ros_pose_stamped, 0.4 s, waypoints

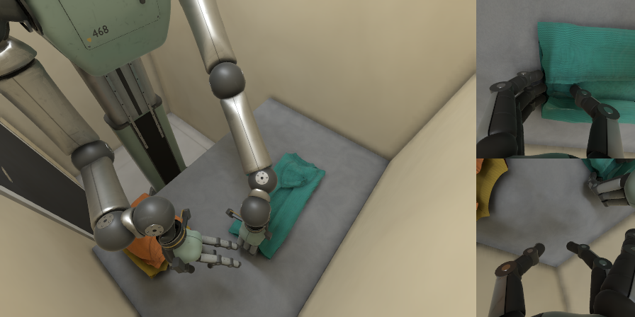R 546 -223 143, 35 0 -94, 60 77 22, 35, tips 0 -27 145, 23 103 129, 0 26 146, -23 102 129. L 588 -44 18, 3 1 -100, -12 99 1, 38, tips 0 33 145, 23 -29 146, 0 -23 147, -23 -23 146. Base. Camera 699 -228 785, -39 41 -82, 74 67 -2
right_pose: {position: {x: 0.5461, y: -0.2230, z: 0.1425}, orientation: {x: 0.334, y: 0.926, z: 0.059, w: 0.165}}
right_gripper: {position: 0.0350}
right_thumb: {thumb_x: 0.0000, thumb_y: -0.0270, thumb_z: 0.1448}
right_index: {index_x: 0.0230, index_y: 0.1025, index_z: 0.1290}
right_middle: {middle_x: 0.0000, middle_y: 0.0257, middle_z: 0.1463}
right_ring: {ring_x: -0.0230, ring_y: 0.1022, ring_z: 0.1290}
left_pose: {position: {x: 0.5882, y: -0.0444, z: 0.0183}, orientation: {x: -0.061, y: 0.998, z: 0.004, w: 0.016}}
left_gripper: {position: 0.0382}
left_thumb: {thumb_x: 0.0000, thumb_y: 0.0326, thumb_z: 0.1448}
left_index: {index_x: 0.0230, index_y: -0.0288, index_z: 0.1461}
left_middle: {middle_x: 0.0000, middle_y: -0.0233, middle_z: 0.1466}
left_ring: {ring_x: -0.0230, ring_y: -0.0233, ring_z: 0.1463}
base: {forward: 0.0000, left: 0.0000, turn_left: 0.000}

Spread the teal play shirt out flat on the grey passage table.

right_pose: {position: {x: 0.5469, y: -0.2232, z: 0.1420}, orientation: {x: 0.334, y: 0.926, z: 0.058, w: 0.165}}
right_gripper: {position: 0.0352}
right_thumb: {thumb_x: 0.0000, thumb_y: -0.0270, thumb_z: 0.1449}
right_index: {index_x: 0.0230, index_y: 0.1028, index_z: 0.1288}
right_middle: {middle_x: 0.0000, middle_y: 0.0262, middle_z: 0.1467}
right_ring: {ring_x: -0.0230, ring_y: 0.1023, ring_z: 0.1289}
left_pose: {position: {x: 0.5877, y: -0.0445, z: 0.0149}, orientation: {x: -0.060, y: 0.998, z: 0.002, w: 0.015}}
left_gripper: {position: 0.0321}
left_thumb: {thumb_x: 0.0000, thumb_y: 0.0339, thumb_z: 0.1448}
left_index: {index_x: 0.0230, index_y: -0.0239, index_z: 0.1461}
left_middle: {middle_x: 0.0000, middle_y: -0.0155, middle_z: 0.1467}
left_ring: {ring_x: -0.0230, ring_y: -0.0171, ring_z: 0.1463}
base: {forward: -0.0001, left: 0.0000, turn_left: 0.000}
